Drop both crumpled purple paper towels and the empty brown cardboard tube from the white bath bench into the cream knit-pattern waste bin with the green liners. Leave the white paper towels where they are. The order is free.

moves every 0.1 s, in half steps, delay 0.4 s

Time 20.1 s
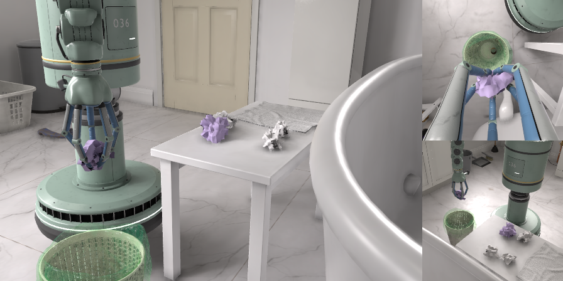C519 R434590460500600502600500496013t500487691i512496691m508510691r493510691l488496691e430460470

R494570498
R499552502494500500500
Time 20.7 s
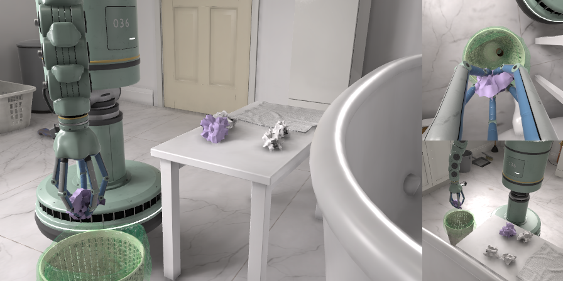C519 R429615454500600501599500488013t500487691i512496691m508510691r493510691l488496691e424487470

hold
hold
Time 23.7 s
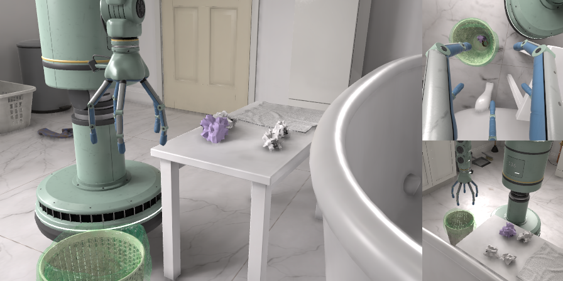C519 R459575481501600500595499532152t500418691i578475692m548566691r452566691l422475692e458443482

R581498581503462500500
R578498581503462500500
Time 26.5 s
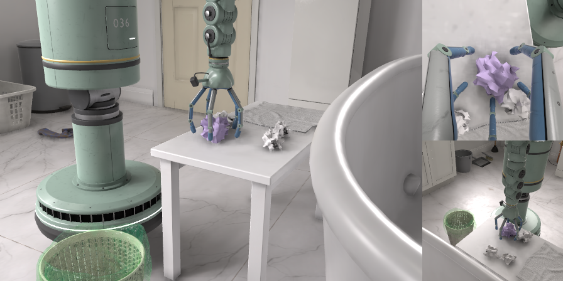C519 R506596553499600501528499596127t500429692i566479691m541556691r459556691l434479692e508464551

Rt500506500i489504500m493490500r507490500l511504500
Rt500508500i489504500m493490500r507490500l511504500
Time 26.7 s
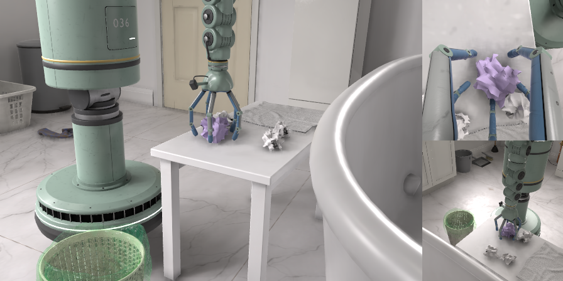C519 R506597551499600501528500596112t500436691i558481691m536549691r464549691l441481692e505466552

Rt500512500i489504500m493490500r507490500l512504500
Rt500512500i489504500m493490500r507490500l512504500
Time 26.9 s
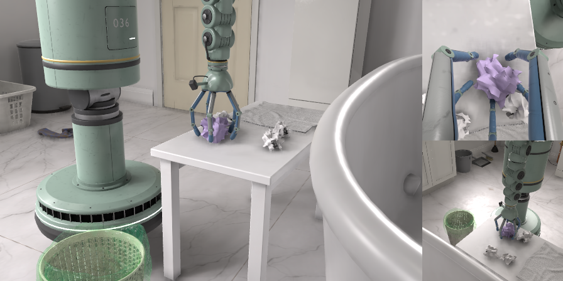C519 R506597551500600500528500596095t500442691i548484691m530541691r470541691l450484692e504466553

Rt500512500i489504500m493490500r507490500l512504500
Rt500512500i489504500m493490500r507490500l512504500
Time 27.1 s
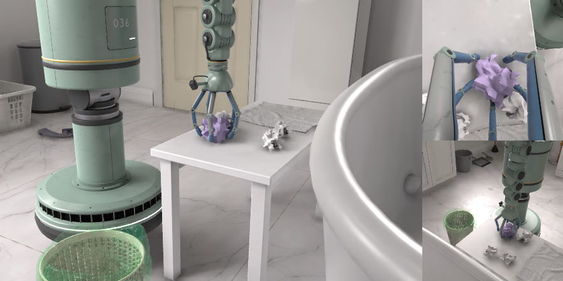C519 R506597551500600500528500596084t500445691i543486691m526536691r474536691l456486692e504466553

Rt500512500i489504500m493490500r507490500l512504500
Rt500512500i495502500m497496500r503496500l505502500
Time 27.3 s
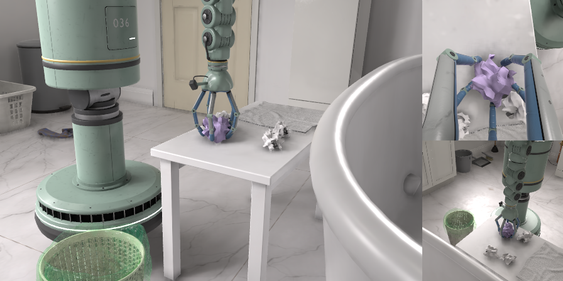C519 R506597551500600500528500596064t500456691i534489691m521528691r479528691l466489692e504466553

R500496506t500512500i495502500m497496500r503496500l505502500
R500488503t500501499i497501499m498497499r502497499l504501499
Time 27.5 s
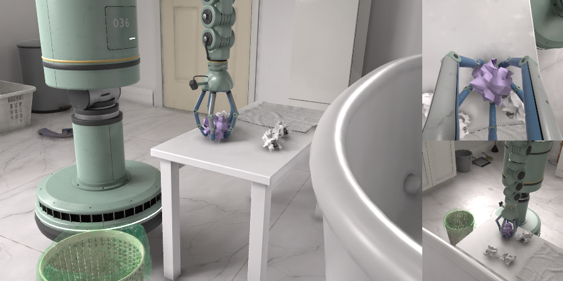C519 R506597551500600500528500596052t500461691i529491691m517524691r483524691l471491692e504466553

R500480500t500504498i489503497m493490497r507490497l511504497
R498474496t500508497i484505495m490486495r510486495l516505495
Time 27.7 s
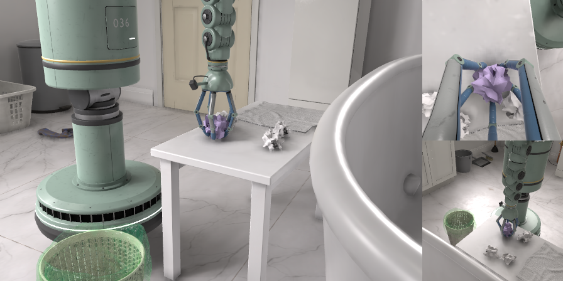C519 R506597551500600500528500596035t500472691i521493691m513517692r488517692l479493692e504466553

R500454500t500511497i485505495m490487495r510487495l515505495
R501432498i490503496m493491496l511504496
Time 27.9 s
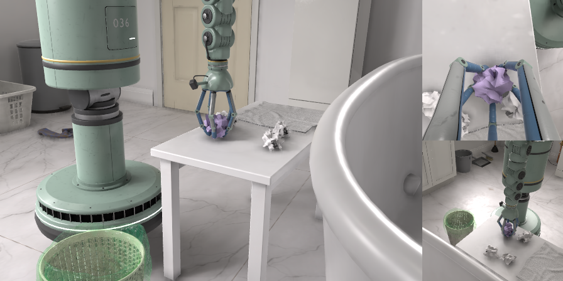C519 R506596552500600500528500596029t500477691i519494691m511516691r489516691l482494691e506465552

R503418497t500504499i489503496m493490496r507490496l511504496
R498418499t500501501i491503498m494492497r506492497l509503497
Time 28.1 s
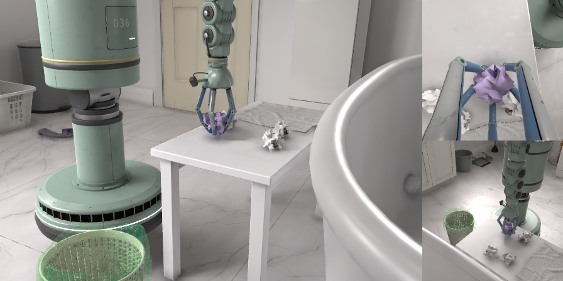C519 R506594552500600500528500596020t500478690i513496689m508510690r492511690l487496690e507464551

R498424499t500499501i493502498m495494498r505493498l507502498
R498434499t500498501i495502498m496495498r504495498l505502498
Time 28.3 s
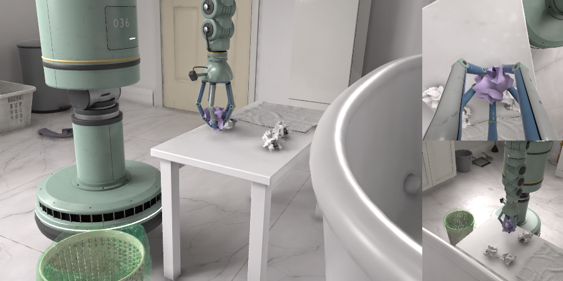C519 R506587552501600500528500596011t500486688i510497689m506508689r494508689l491497689e508456550

R498460499t500498501i496501499m497496499r503496499l504501499
Rt500497502i498501500m498497500r502497500l502501500
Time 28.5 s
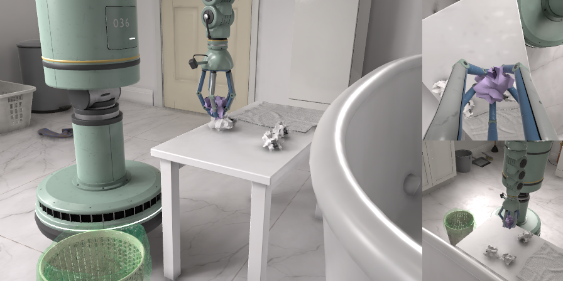C519 R506578552501600500528500596010t500487688i510497689m506508690r494508690l491497690e507447549

Ri499500500m499498500r501498500
Rl502501500
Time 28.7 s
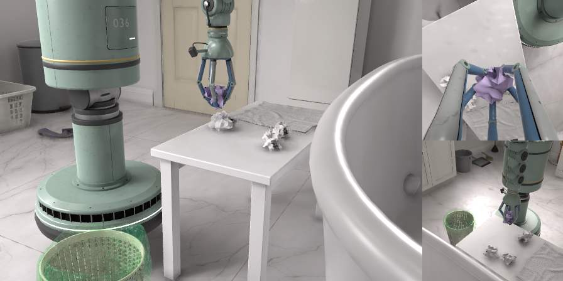C519 R505571551501600500528500596011t500486689i510497690m506508690r494508690l491497690e506440550

hold
Ri499500500
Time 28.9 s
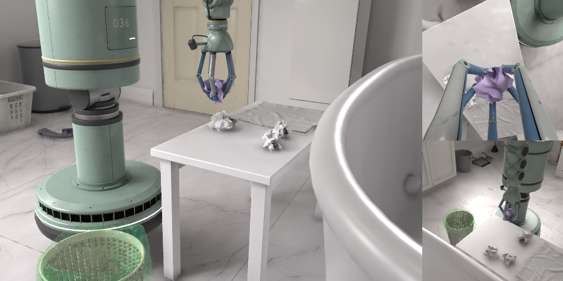C519 R506569551500600500528500596013t500484690i510497690m506508691r494509691l490497691e506438550

R497500497t500499500l501500499
R484500479500508503500
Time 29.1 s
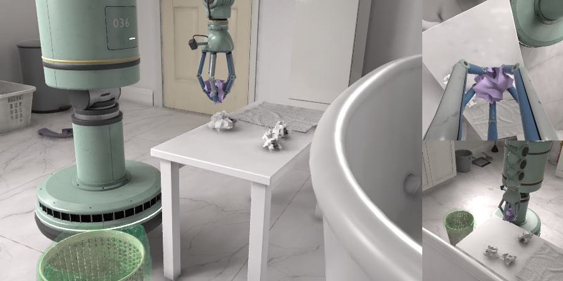C519 R506569551500600500528500596014t500483691i510497691m506509691r494509691l490497691e506438550

R466500456502518504500m499499499
R449500433500528506500t500500501i508497501m505507500r495507500l491497501
R436500417502534507500i509497501m506508500r494508500l490497501
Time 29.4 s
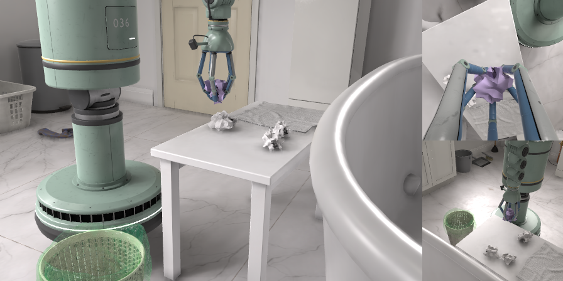C519 R506569551500600500528500596014t500483691i510497691m506509691r494509691l490497691e506438551

R431500411500538506500i507498500
R428500408500538503500i501500500m501501500r499501500l499500500
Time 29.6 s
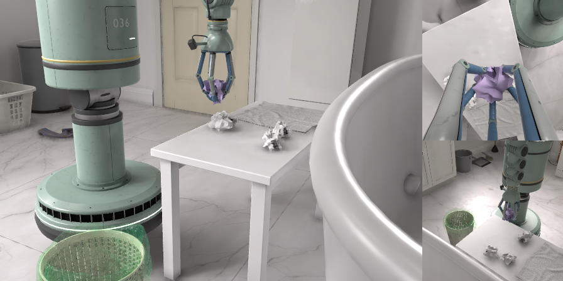C519 R503569548499600500531500595014t500482691i510497691m506509691r494509691l490497691e505438545

R427500410499538502500
R428502408499538502500l502501500
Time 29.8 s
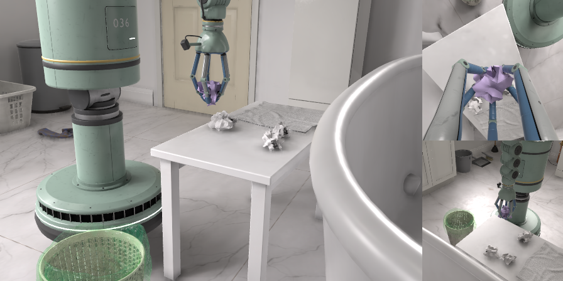C519 R499569543498600501539500592017t500482691i512496691m507510691r493510691l488496691e503438541

R431502408497536500500
R431500408497536500500
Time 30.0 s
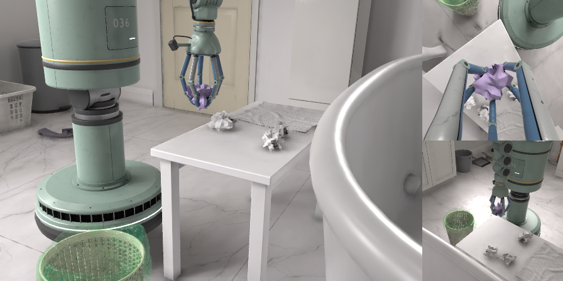C519 R490569532496600503554499584027t500482692i519494691m512516691r488516691l481494692e495438523

R430500409496538502500
R430502409494538500500
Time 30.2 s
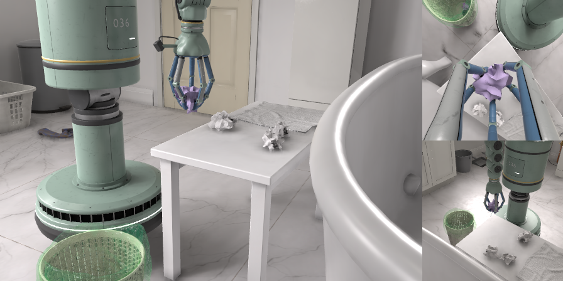C519 R485569525497600504562499578026t500482692i518494692m511516691r489516691l481494692e490438517

R430508409491538498500
R429512411490536497500
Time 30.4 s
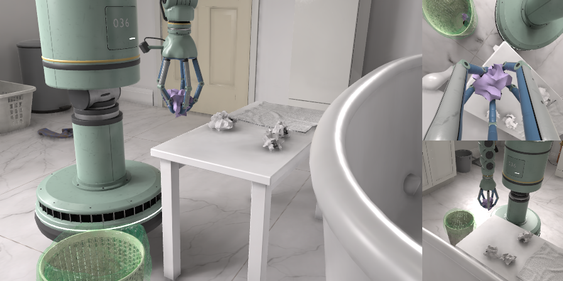C519 R476569513498600504574499567025t500482692i518494692m511515691r489515691l483494692e477438501

R429518414490536497500
R430524415488536495500
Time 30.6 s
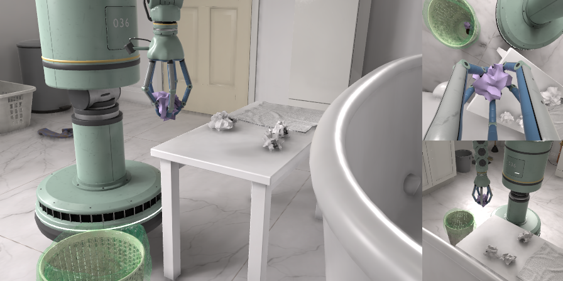C519 R468569504499600503583499556025t500482692i518494692m511515691r489515691l483494692e468438494

R435534416485536496500
R438542419485536496500e407546471
